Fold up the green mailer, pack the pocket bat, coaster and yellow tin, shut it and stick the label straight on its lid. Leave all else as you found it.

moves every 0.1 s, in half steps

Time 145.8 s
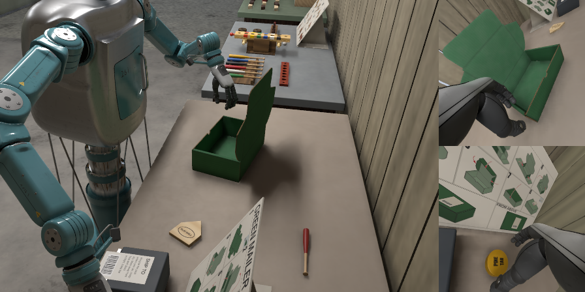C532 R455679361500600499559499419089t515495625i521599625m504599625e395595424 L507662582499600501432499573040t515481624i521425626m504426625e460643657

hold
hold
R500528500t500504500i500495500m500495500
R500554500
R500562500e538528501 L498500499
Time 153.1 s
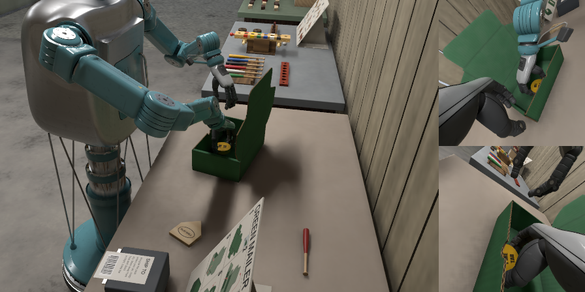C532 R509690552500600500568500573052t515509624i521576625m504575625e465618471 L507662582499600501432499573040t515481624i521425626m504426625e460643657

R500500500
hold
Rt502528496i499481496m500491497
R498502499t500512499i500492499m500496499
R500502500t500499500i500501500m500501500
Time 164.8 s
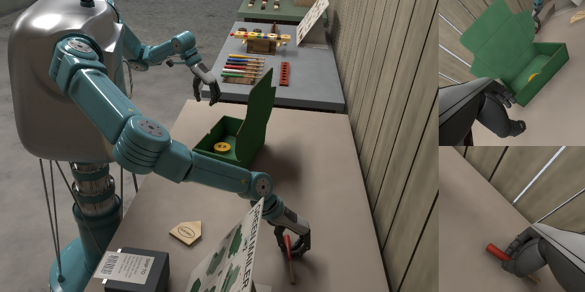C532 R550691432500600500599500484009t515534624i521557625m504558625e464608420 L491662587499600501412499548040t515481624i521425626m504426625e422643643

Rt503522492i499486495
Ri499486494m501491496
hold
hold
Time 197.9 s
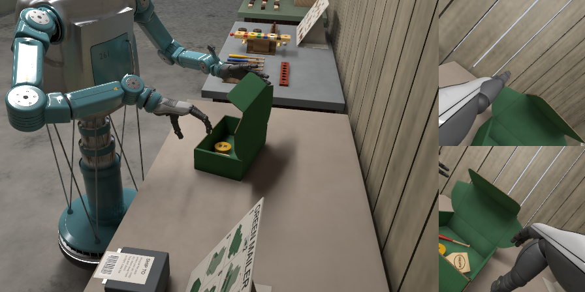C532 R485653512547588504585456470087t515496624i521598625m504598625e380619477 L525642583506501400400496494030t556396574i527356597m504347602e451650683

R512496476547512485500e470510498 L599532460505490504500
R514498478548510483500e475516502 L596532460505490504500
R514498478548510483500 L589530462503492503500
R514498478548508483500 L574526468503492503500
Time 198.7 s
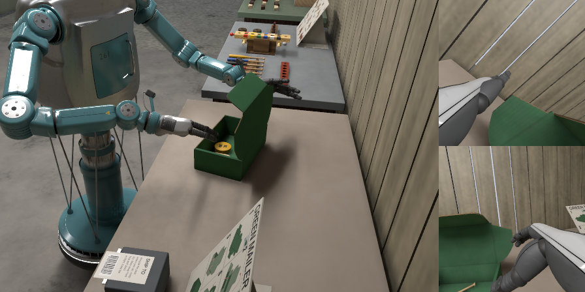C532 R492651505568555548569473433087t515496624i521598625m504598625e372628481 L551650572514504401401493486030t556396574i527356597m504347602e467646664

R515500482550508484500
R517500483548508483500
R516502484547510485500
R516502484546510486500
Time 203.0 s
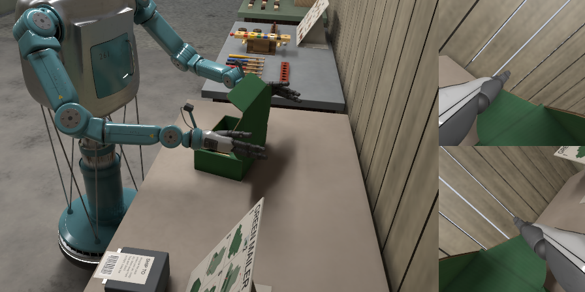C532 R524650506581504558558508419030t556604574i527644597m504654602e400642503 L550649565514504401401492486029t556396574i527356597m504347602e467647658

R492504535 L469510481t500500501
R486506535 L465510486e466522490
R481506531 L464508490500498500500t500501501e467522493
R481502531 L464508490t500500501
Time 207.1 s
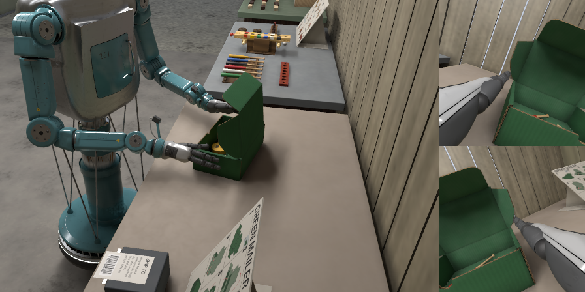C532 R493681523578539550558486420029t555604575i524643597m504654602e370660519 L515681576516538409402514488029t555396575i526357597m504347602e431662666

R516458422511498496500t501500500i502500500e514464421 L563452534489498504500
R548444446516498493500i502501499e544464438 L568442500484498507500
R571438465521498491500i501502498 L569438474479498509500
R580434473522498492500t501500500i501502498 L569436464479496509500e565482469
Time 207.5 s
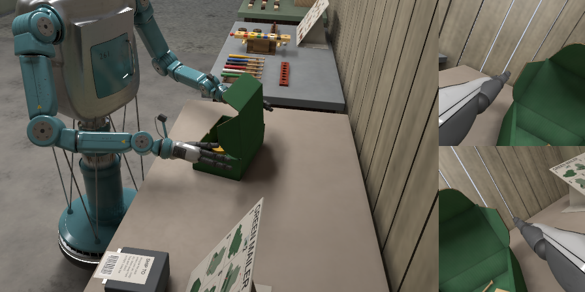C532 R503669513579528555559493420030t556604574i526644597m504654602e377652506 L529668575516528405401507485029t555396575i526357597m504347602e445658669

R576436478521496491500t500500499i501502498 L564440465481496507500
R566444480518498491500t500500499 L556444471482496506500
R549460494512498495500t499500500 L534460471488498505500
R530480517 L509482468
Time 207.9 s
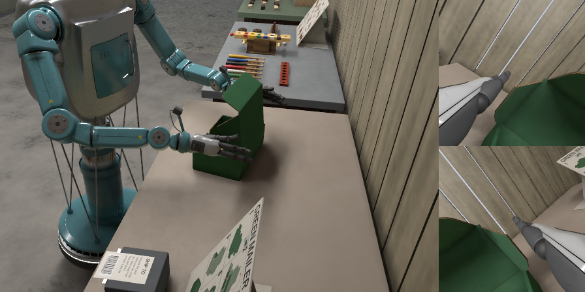C532 R516658510578518559560499420031t557603574i527644596m504654602e391645501 L539658569517518403401501483029t555396575i526357597m504347602e455654662

R511496533t498501501 L487498468
R500504537 L475502474
R497502534500502500500t501500500 L472502477
R499502536t501500500 L477502475
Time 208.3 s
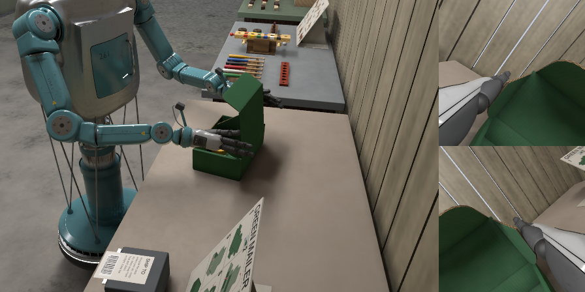C532 R516658518579518559560499420030t556604574i527644596m504654602e392648506 L534658563517518403401501483029t555396575i526357597m504347602e452656657

R503502534 L481502473
R506502534t501499500 L483502470
R510502529t501500500 L486502473
R509500523t499500500 L489500475
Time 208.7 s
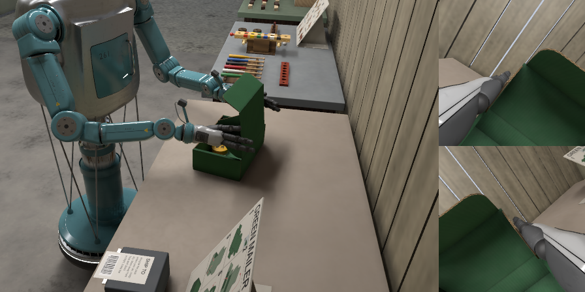C532 R517658524579518559560499420030t557603574i527644596m504654602e393651511 L531658558517518403401501483029t555396574i526357597m504347602e448658652

R509500518 L494500482
R505500512t499500500 L496500486
hold
Rt499500501 Lt501501501
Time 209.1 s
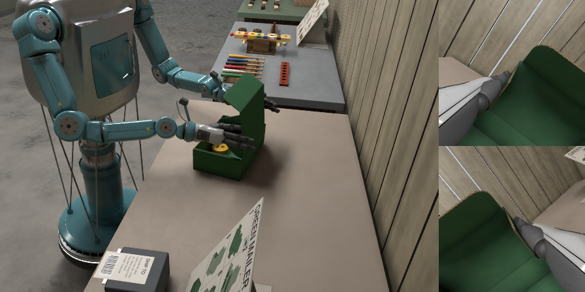C532 R518658525579518558560499420029t555605573i527644596m504654602e394651513 L530658556517518403402500483028t555395573i526357597m504347602e447658649

R502502507500498500500t501499502
hold
Rt500499502 Lt502502502
Rt500498503
hold
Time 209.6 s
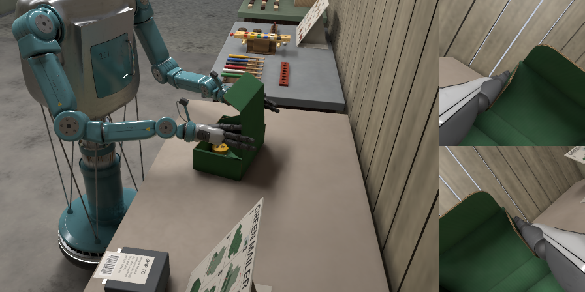C532 R518658525579517559560499420029t555605573i527644596m504654602e394651513 L530658556517518403402500483028t555395573i526357597m504347602e447658649

R498502509 L494502495
R494502513496498502500t500498503 L488502495t502502503
R484506516495498503500 L479504500504502498500
R475510518492498504500t500498504 L472508505508502496500
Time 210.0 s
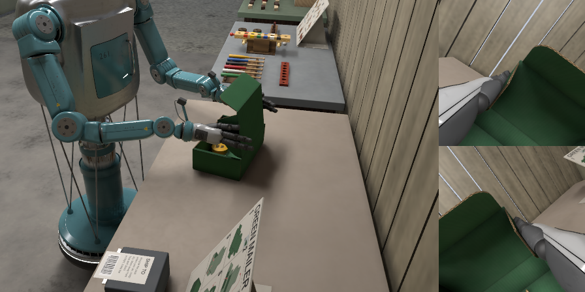C532 R516659526579519558560499420029t555605573i527644596m504654602e392652513 L528659557517519403402501483028t555395573i526357597m504347602e445659650

R468514520492498504500t499498504 L464514509509502495500t503503503
R465520520491498505500t499498504 L461518509511502496500t502503504
R465526520491498505500t500498504e467510499 L461524509511502496500
R465526520489498504500 L463526510511502496500t500503505
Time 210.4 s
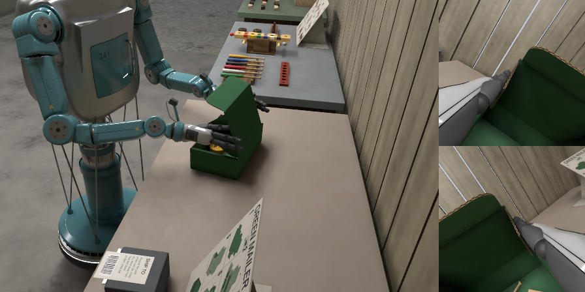C532 R508662528579524557559495420029t556605573i527644596m504654602e385655514 L521663561518524405402505482029t557396572i526357597m504347602e439661653

R469528518491498505500t499498505 L465528507511502496500t501503505
R476526516491498505500 L472524505511502496500
R486520514t501497505 L482518500t500504505e493500512
R494514513495496503500t500497505 L488512495t502504505
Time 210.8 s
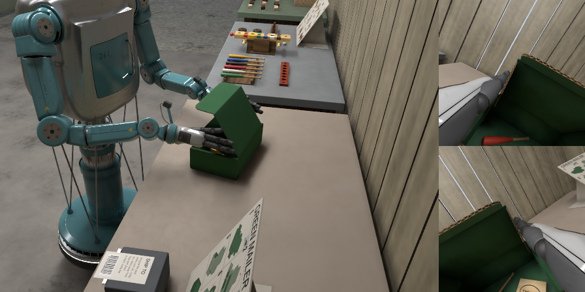C532 R503666530579527555559493420029t555605574i527644596m504654602e380657515 L517666563519527406402507482029t555395574i526357597m504347602e434663656

Rt499497505 L492508494506504500500t501504505
R501508511 Lt501504505
Rt501496505 L495504491
Rt503496504 Lt503504505
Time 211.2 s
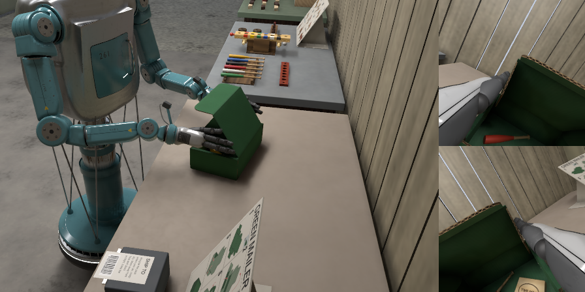C532 R503667530578528555559492420029t553605574i527644596m504654602e379657515 L516667564519528406402508482029t554396574i526357597m504347602e434662657

Lt505505505
Rt501497504
R498506512t503497504 L492508491t503504505
R491512514495498503500 L485514496507502498500t504504505
R483522514491496505500t502497504 L479524500511504496500
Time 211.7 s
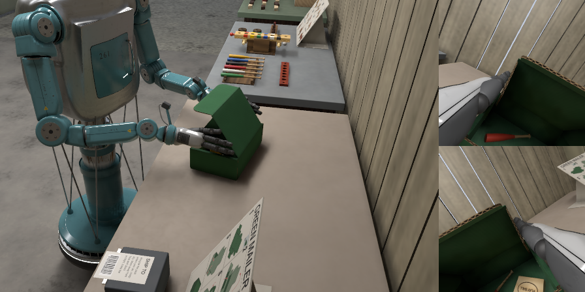C532 R502668530578529555559492420029t554605574i527644596m504654602e378657515 L516668564519528406402508482029t555396574i526357597m504347602e433663657

R477530515486494507500t503496504 L473532504514504496500t502504505
R476536516486494507500 L472538505517506496500t502504505
R474538515486494507500t505495505 L474540507517506496500
R478536513486494507500t504496505 L476538506517508496500t504505505
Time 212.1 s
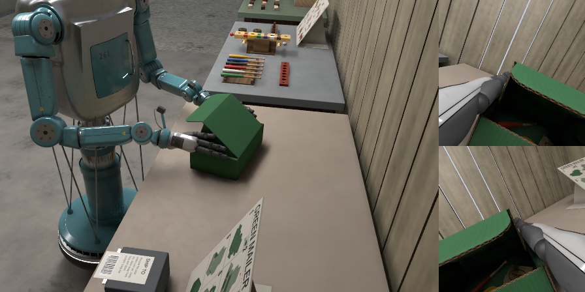C532 R496674531576535554561489421029t553605574i527644596m504654602e373658516 L511675567519535408402512484029t553395575i526357597m504347602e429663660

R483534511486494507500 L481534505514506496500t505505505
R490528512489494507500t505495505 L486528501511506496500t506505504
R495520512t506495504 L490520497
R500512513t507495504 L494512492506504500500t508506504
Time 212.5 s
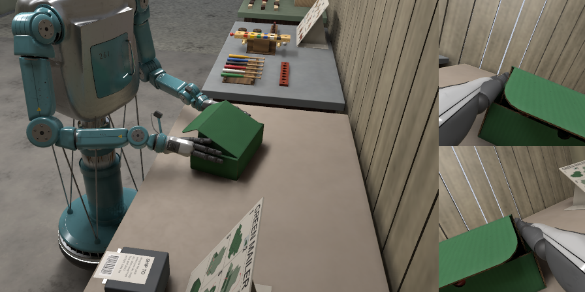C532 R493679531575540553562486423029t553605575i527644596m504654602e371658516 L509680569518540410402514487029t552395575i526357597m504347602e427663662

Lt509506503
Rt507494504 L495502491
Rt508494504 Lt507505503
hold
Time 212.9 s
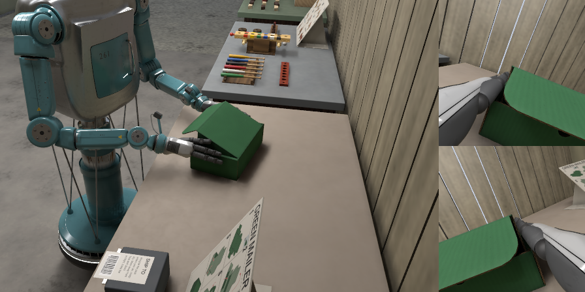C532 R493680531574540553562487423030t554604574i527644596m504654602e371658516 L509681569518540410402513487029t553396575i526357597m504347602e427663662

Lt508505503
R502502510t508494503 L497500495t509505503
R495500496 L502500507
R488496480 L508496522
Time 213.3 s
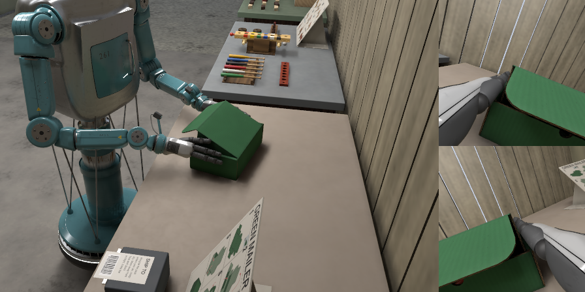C532 R493680530574541553563487423032t557602575i527644596m504654602e370658515 L509681570517540410402513487030t557397575i526357597m504347602e427663663

R484488466t506496503 L514488536t507504502
R481482461496498502500t501500500 L522480539504502498500t501500500
R461484478487498513500t497503498e472468440 L537468528510508501500t495496498
R439490498478498523500t493505497e463460435 L549456513517516501500t493495497
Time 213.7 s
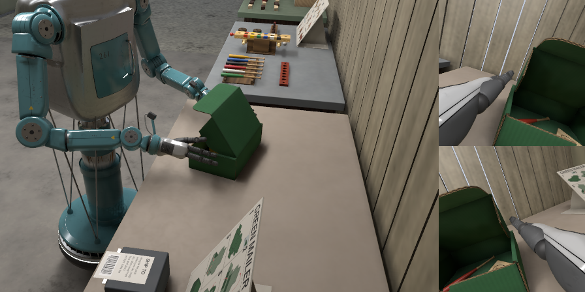C532 R488677524572546553564485425034t562600577i527644596m504654602e366653506 L514677577515543411401514491033t561400577i526357597m504347602e435660672

R420494511470498532500e459454437 L563444503527524502500
R412494515468498535500e463454445 L566438496531530503500
R415494515467498533500e470460454 L561432486536532504500t500500499
R427496512471496528500e480470468 L549428476539532504500
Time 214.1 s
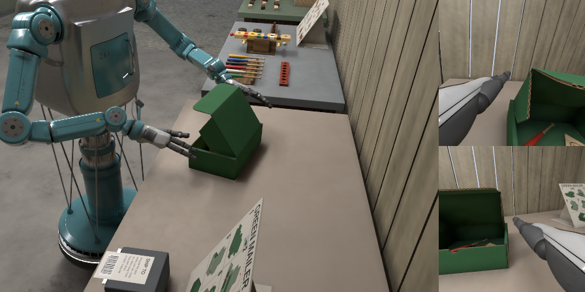C532 R470677526558571540568485428031t556603575i527644596m504654602e358644495 L526665576497561421402512513029t556396574i526357597m504347602e467640680

R455496507482496519500 L540426465539532504500t499500500
L534426456539532504500
L528438442536534504500t499500500
L517456433536534504500
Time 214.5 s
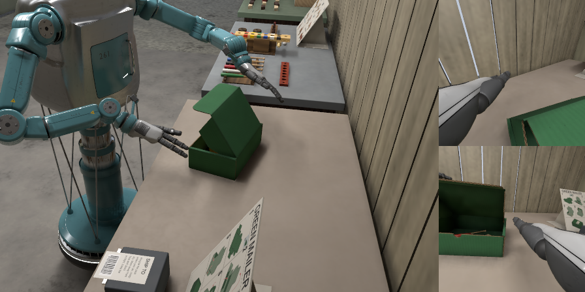C532 R464677527551579535571485431030t556603575i527644596m504654602e357642493 L532652568480580444407503538029t555396574i526357597m504347602e486619669

L502486426531530503500
R500500500 L489512423527524502500
L483530423523520501500
L484534426520518501500
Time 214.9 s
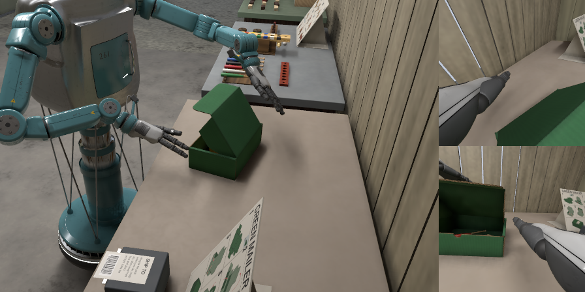C532 R464677527551579535571485431030t556603575i527644596m504654602e357642493 L531653553469589466416491554030t555396574i526357597m504347602e490613647

L483532436517516501500t500499500
L487524450514512499500
L492516470508508499500
L496508483
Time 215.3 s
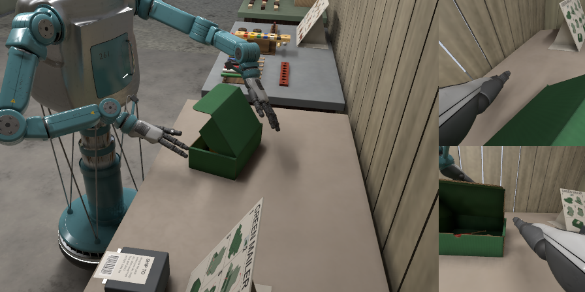C532 R464677527551579535571485431030t556603575i527644596m504654602e357642493 L528658543466592479422485561029t556396574i526357597m504347602e488611630

L501504493503500500500t501501500
L501502498501500498500
Lt500500501
hold
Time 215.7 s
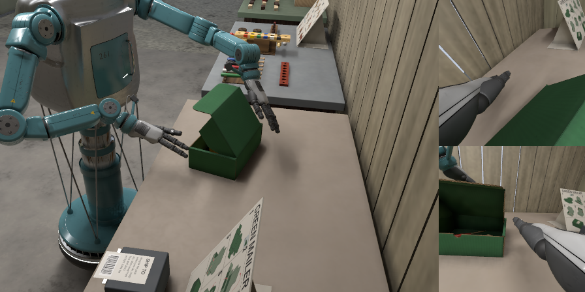C532 R464677527551579535571485431030t556603575i527644596m504654602e357642493 L528659542466592480422485561030t556396574i526357597m504347602e487611629

hold
R485504503493486505500 L488516505
R471508504484470510500 L474530512500502500500
R461508503477460512500 L465536517
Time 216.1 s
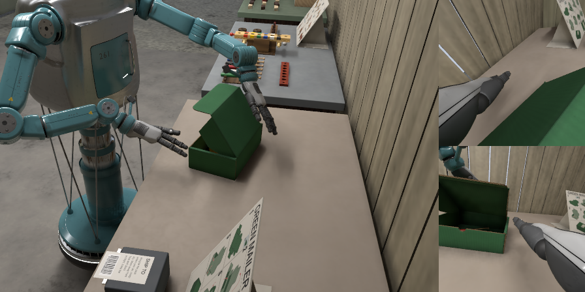C532 R461678528545582535578484439030t556603575i527644596m504654602e356639489 L525662543466592480422485561029t555396575i526357597m504347602e487613632

R461508503476456513500 L460534516e502520538
R460508501476454513500 L460534516
R464504499476454513500 L463536516
R467500499476454513500 L467540514
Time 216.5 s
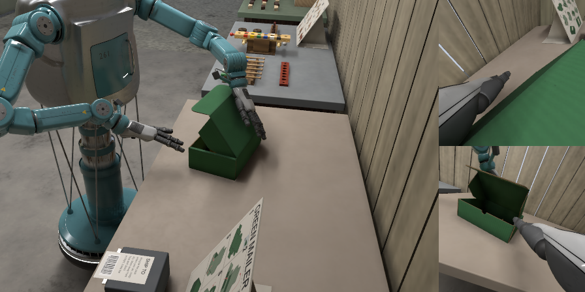C532 R452679528526592531594484471030t556603575i527644596m504654602e356627481 L517669547466592480422485561029t555396575i526357597m504347602e487618639

R471498497474454515500 L471544512
R475498495474454515500 L479544509
R481496495474454512500 L486538504
R485494496474454509500 L493530502
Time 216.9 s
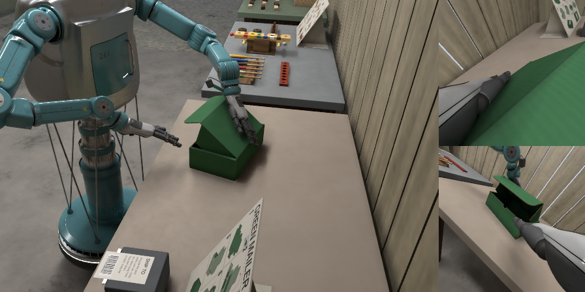C532 R446679527508598518599491506030t556603575i527644596m504654602e359618476 L512677549466592480423485561030t555396575i527356596m504347602e486622642

R493492496474454507500 L499520502
R500492497472454505500 L499516502
R505492497472452502500
R510490498473452498500
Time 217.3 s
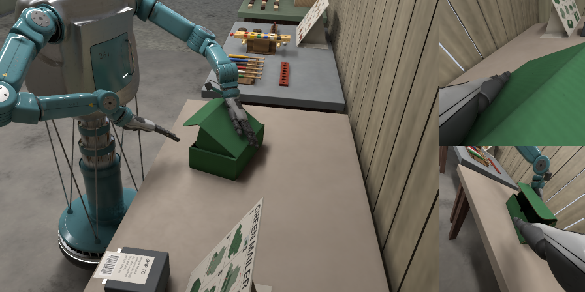C532 R445677525501600500592499539030t556603575i527644596m504654602e365614474 L513679549468592479422487561031t555396575i527355595m505346601e485623642

R514490499474454494500 Li499502503
R522490502475454489500e534488497
R527488502475454487500 Li499503504m500501502
R531486503476454485500
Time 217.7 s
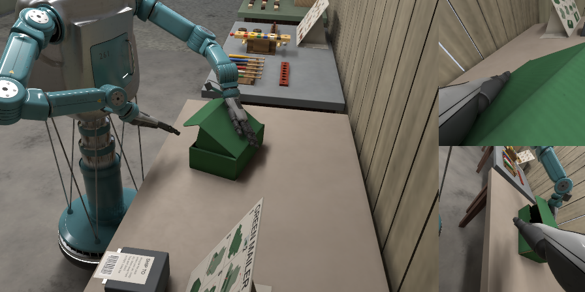C532 R449675525511598483574504567030t556603575i527644596m504654602e371612473 L513679549468592479422487561031t555396575i527355595m505346601e485624642

R535486505476454482500 Li499504504m499502503
R538486508477456481500 Lm499502502
R541484511478456479500 Lm499503504
R544480513478454479500
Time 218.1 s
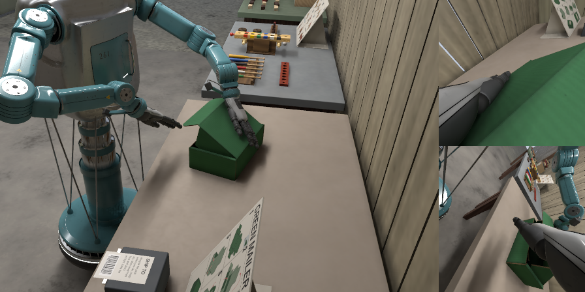C532 R457672526531591474549508587030t556603575i527644596m504654602e378611473 L513679548468592479422487561030t555396575i527356596m505345601e485624642

R545478514478454479500 L496510502503500505500
R546478520478456479500 Li499503503m499502502
R546476523480456478500 Lm498503504
R546474526480454478500 Lm498504504
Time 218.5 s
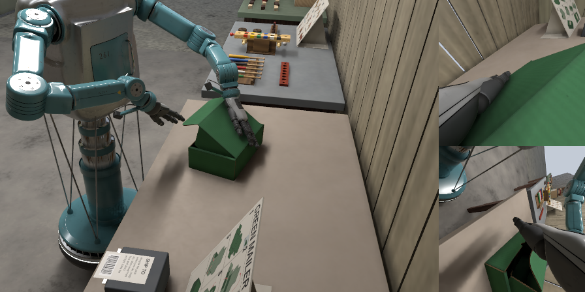C532 R468666530553581474521518596030t556603575i527644596m504654602e386609475 L513679548468592479422487561030t555396575i527358598m505345600e485624642

R547472529478454479500 Li499501502m498504504
R547468534478456479500
R544468537478456479500 L497510503
R543468542478454479500e550474516
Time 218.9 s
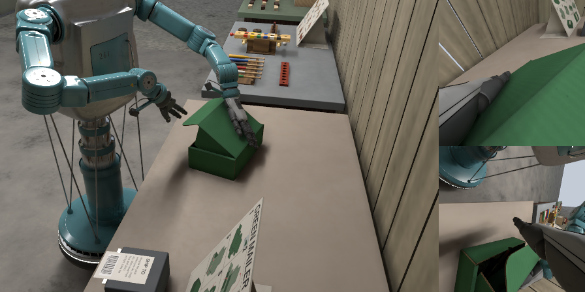C532 R478659537572567483493532594030t556603575i527644596m504654602e395606477 L512679548468592479422487562029t555396575i527356597m505347603e485624642

R542468543478456479500e548472517
R536470541481462482500
R527476533486470486500 Lm498501501
R518486523491480489500 Li498502502
